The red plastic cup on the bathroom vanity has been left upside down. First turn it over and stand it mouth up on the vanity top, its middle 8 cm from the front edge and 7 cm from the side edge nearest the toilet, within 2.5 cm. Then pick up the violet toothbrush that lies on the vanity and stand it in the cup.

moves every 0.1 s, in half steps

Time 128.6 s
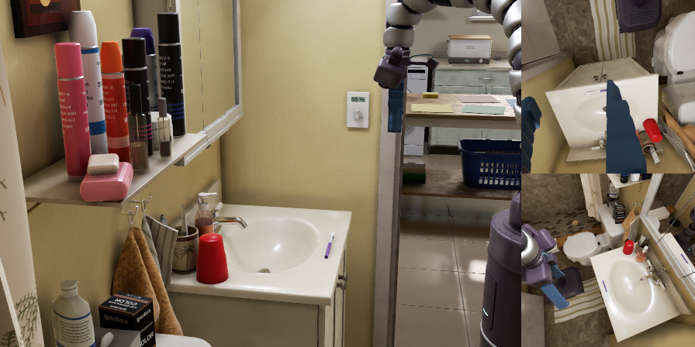C517 R589604683500600499479499402116e628509643

R502500498
R502504498
R500516498e500516500
R500530498e500532500
R502542498e500542500
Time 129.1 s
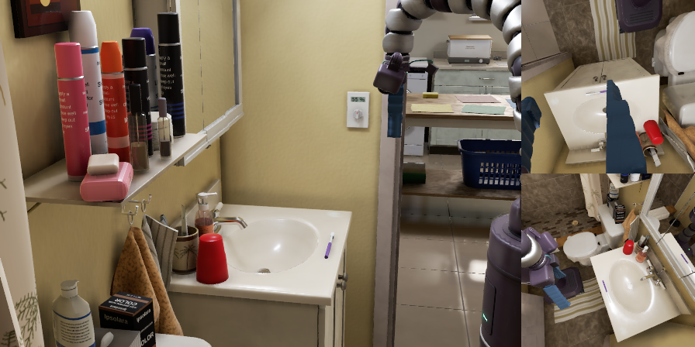C517 R589609683500600499479499402116e628512643

R502552498e500546502
R502552498e500546502
R500546500e500544500
R500544500e500544500
R500542500e500542500
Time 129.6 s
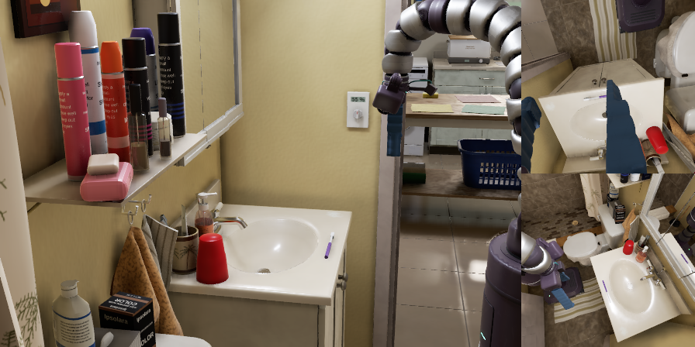C517 R589622683500600499479499402116e628525643

R500538498e500540500
R502540498e502540500
R502542498e500540500
R500542498e500540500
R500534498e500536498
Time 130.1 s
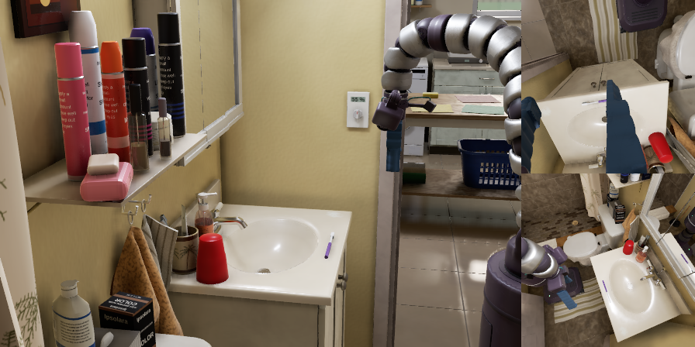C517 R589633683500600499479499402116e628535643

R500522498e500530496
R502508500
hold
hold
hold
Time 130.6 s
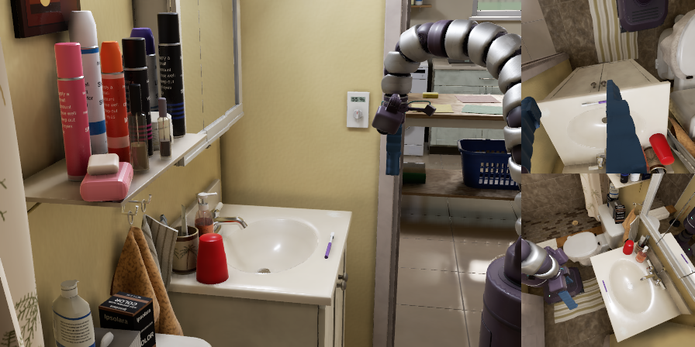C517 R589634683500600499479499402116e628539643

hold
R480510486506494499500
R455522473514488496500
R427530462525480493500
R412536454533472488500
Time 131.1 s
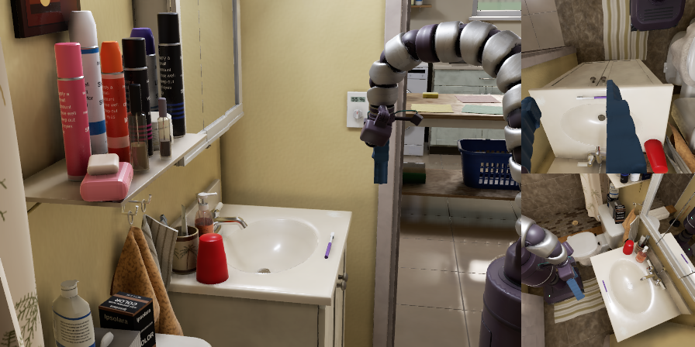C517 R578639677505599513491514401116e620538636

R402536451539466485500
R396538454540462483500
R394540454542458479500
R394536458543452475500
R399532462543446473500
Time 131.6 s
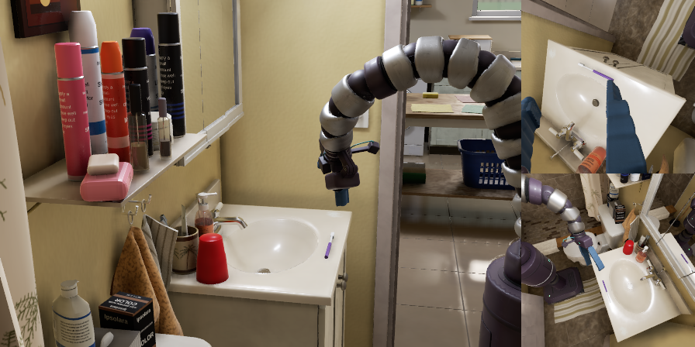C517 R551649666513584553534547418116e584545605

R403532465543444473500
R408530471541442473500
R412528472541442473500
R410528474543440473500
R413526476543440473500
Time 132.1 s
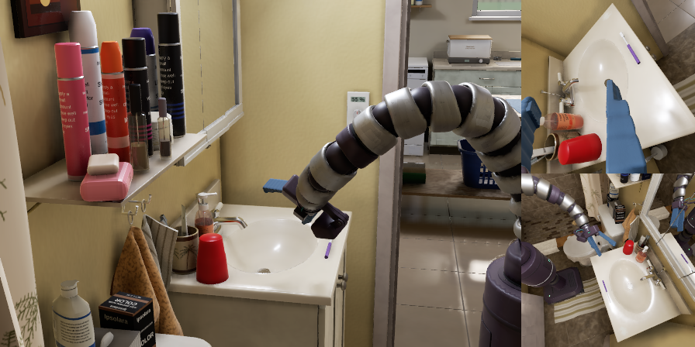C517 R526657659495554584580553471116e565570571

R417528478541444475500
R419528479544444477500
R423530481544446479500
R425534483544448479500e509618471
R424536485548448478500e498610498
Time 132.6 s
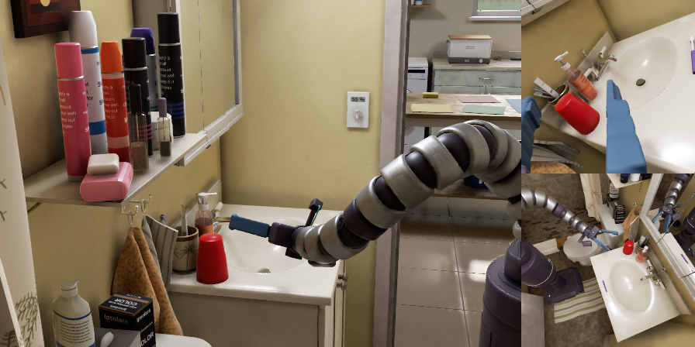C517 R505665654461522589589532531116e565602554

R422544485548450478500e494608521
R430544488538456481500e488586538
R445546492526466481500e483554544
R460542501518476482500e479534547
R473538507512484486500e477522543
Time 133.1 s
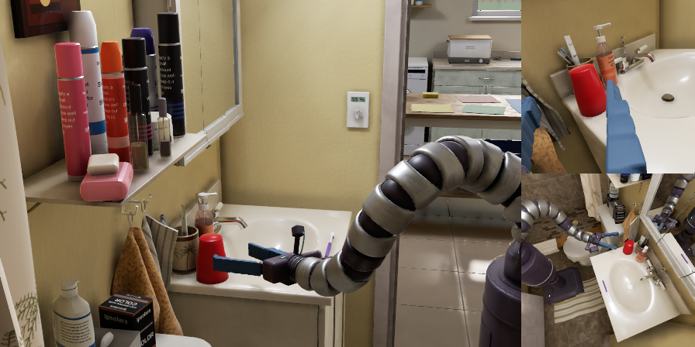C517 R489676653437508577578503563116e560621564

R487522508507492491500e485512528
R496510502
hold
hold
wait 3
R504500500
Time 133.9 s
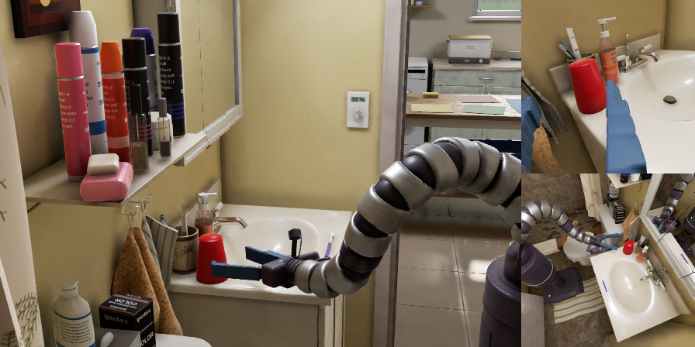C517 R488679654436509576576500565116e558623567

hold
hold
hold
R486506516
R470512532
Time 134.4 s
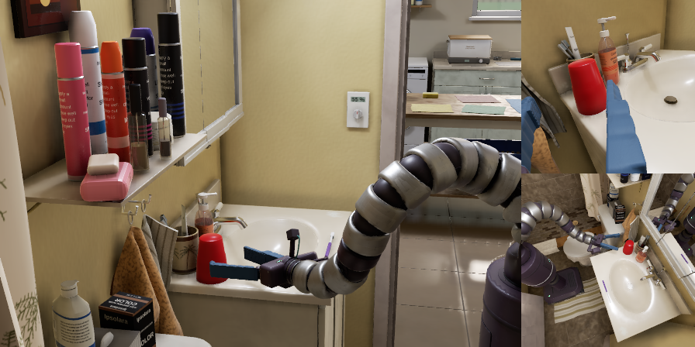C517 R486680656436509577577500564116e557623569

R460516549
R454518552
R454520556
R456516550
R465508544
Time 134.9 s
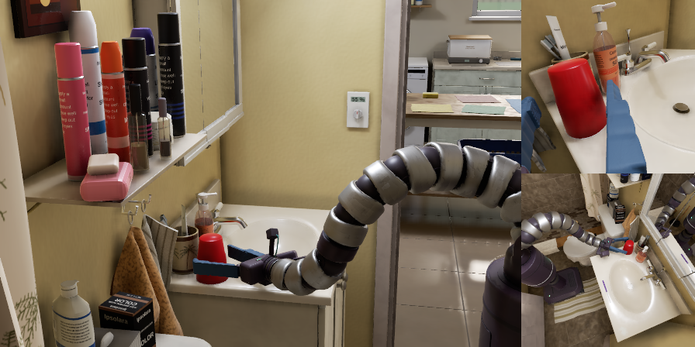C517 R474684670437509577578500563116e550627591

R472506532
R486502518
hold
hold
R502498500
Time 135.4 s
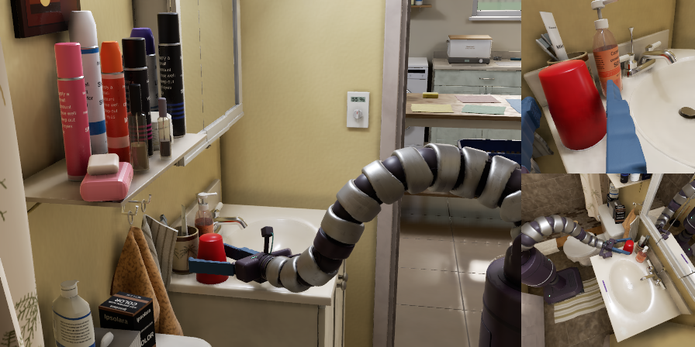C517 R471685673436509576576500564116e550628598

R500498500500500500492
R490500499
R480502498500500500479
R481500494
R489498491
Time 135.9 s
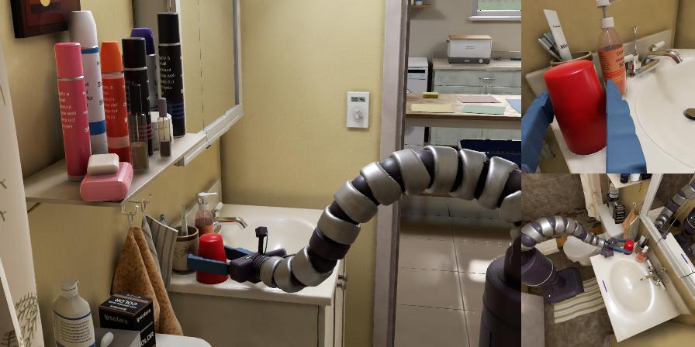C517 R468685672436509576577500564094e548629599

R495500495
hold
hold
R504500500500500500490
hold
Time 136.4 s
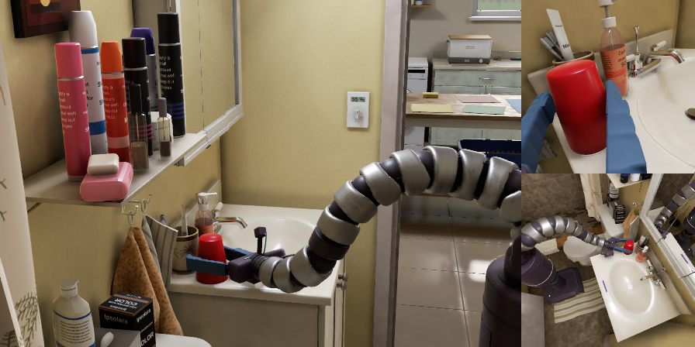C517 R467685672436509576577500564089e548629599

R502500498
hold
R502500500500500502493
R500500500
R500500498
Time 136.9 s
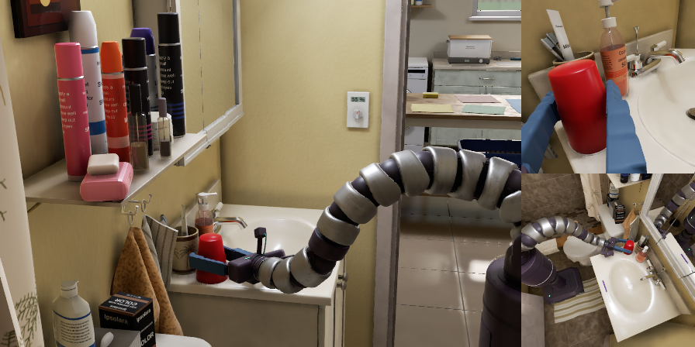C517 R467685672436509576577500564078e548630599

hold
hold
hold
R513476492
R524452485498500502500
R540444479482508518500
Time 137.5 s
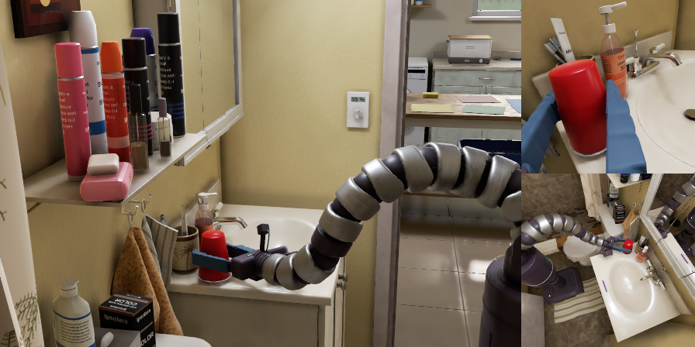C517 R469681670435509576576501565078e549625595

R552452478464518535500
R557466475455524546500
R553484475450528552500e502460435
R550492478452530554500e498468446
R548498476454530556500e502476449
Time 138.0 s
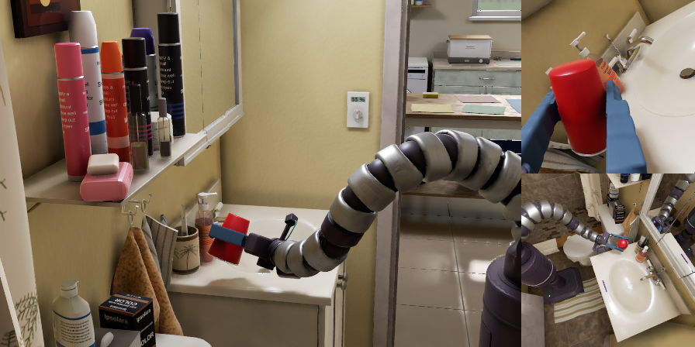C517 R484673665446516582575554539078e553613577

R544500477455530560500e499482458
R540500477459532561500
R538500479463532563500
R534502480465530565500
R530502482470530566500
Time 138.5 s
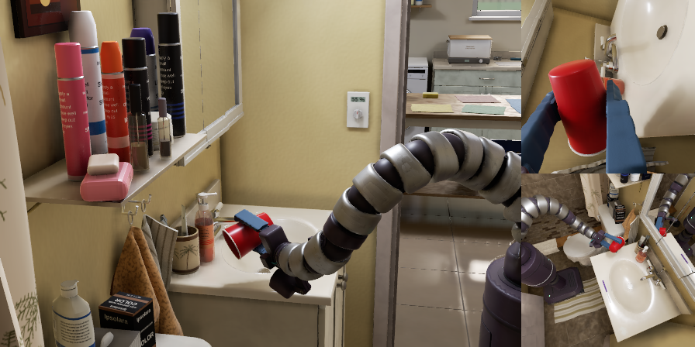C517 R494674659458520589535594495078e554611567

R528500485474530568500
R529498487478528567500
R529498490482528569500
R529500492484526570500e491518491
R528498497488524572500e491520495
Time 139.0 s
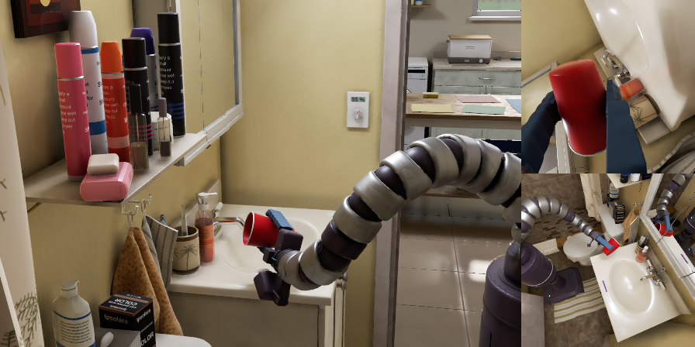C517 R501674656471516594467591474078e553613563

R528498497492522571500e492526497
R530496500497522573500e490530499
R534496500499518575500e494536501
R538500501503516576500e492540501
R538508499505512574500e491550507
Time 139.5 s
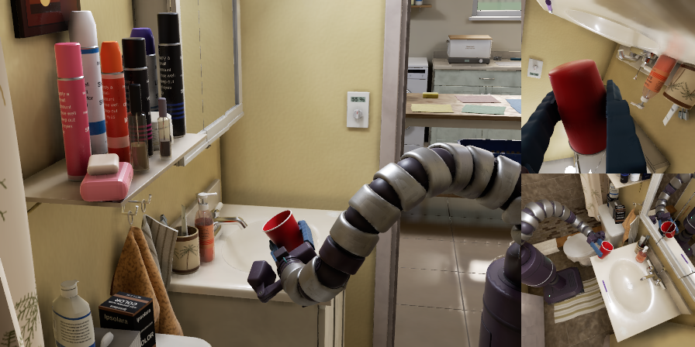C517 R509673656482504598413546482078e551621562

R538514497507510572500e491554507
R534522498507504560500e495556509
R528536497507500545500e500560514
R518536500505498526500
R508538499
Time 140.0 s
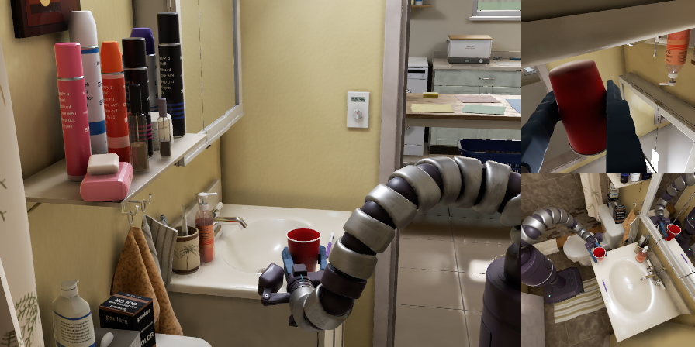C517 R517680655486492599401500486078e551635565

R506520501
hold
hold
R502502500
hold
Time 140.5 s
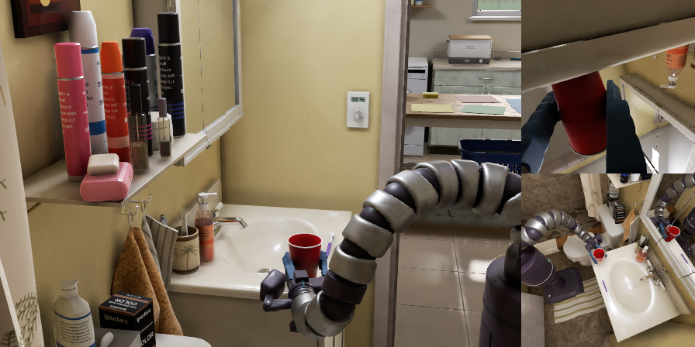C517 R517683655486491599401500486078e551638566

hold
R502502500
R502506500
R502510500
R500512500
R500510500
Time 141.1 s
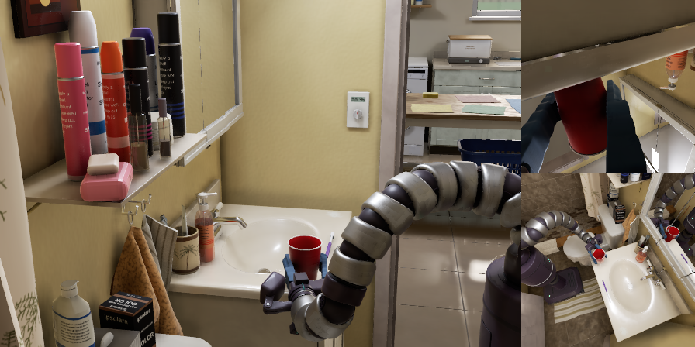C517 R517684655486491599401501486078e550639567

R502500500
hold
hold
hold
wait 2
R502500500500500500515
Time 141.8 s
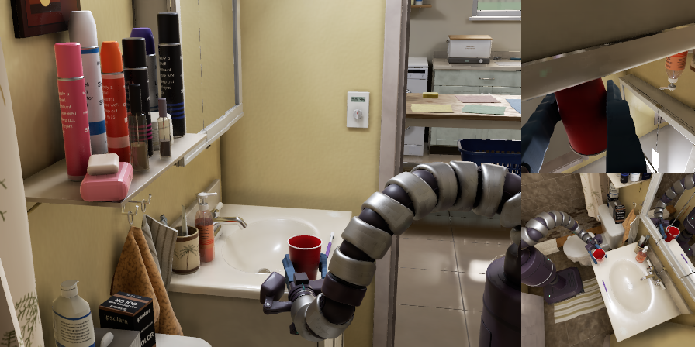C517 R517684655486491599401500486077e550639567

hold
hold
hold
hold
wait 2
R496478486500500502524
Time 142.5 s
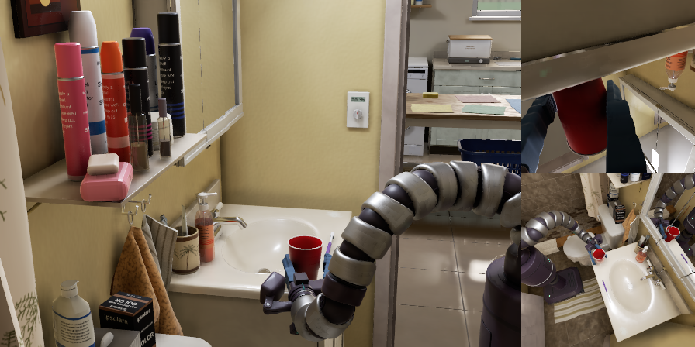C517 R517684655486491599401501486093e550639567

R490454471498502502500
R492428465494506503500
R499408472488514503500
R509402493474526505500
R520410512463536508500
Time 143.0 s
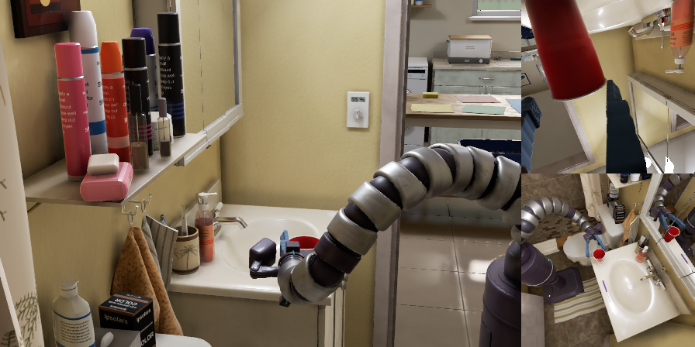C517 R517662649500505600400496500116e551617557

R533420538453540508500
R542436562444540505500
R548456581440534503500
R550476595440526503486
R553494602444514503500
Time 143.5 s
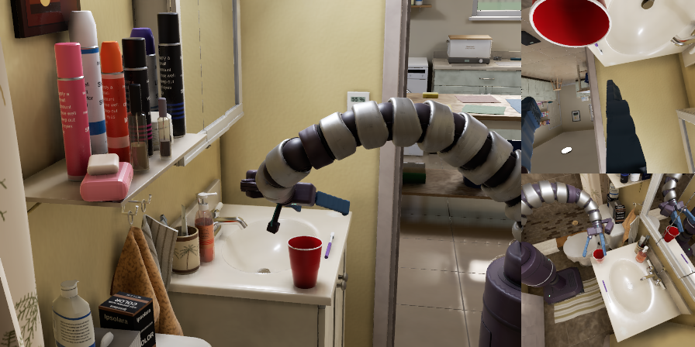C517 R528650669529555579406503533113e549577584

R553506604446504506465
R549518603451496514500
R544526601456488521470
R544536599459484527500
R542546596461482531465
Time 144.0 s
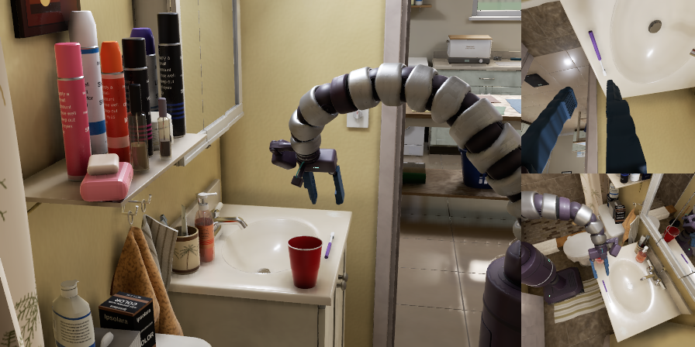C517 R540657696514587548403501525054e568561624

R539554594466482536500
R534558587469484540475
R532562581471486542500
R529566573477488541493
R526570563480490539500
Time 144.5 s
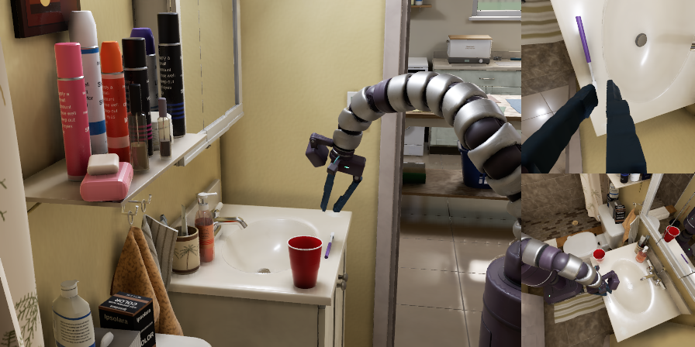C517 R548673718476595520405472517019e598571658

R523572560484494534500
R520570548487496528500
R516562534490498521500
R509552527496498515500
R506546519
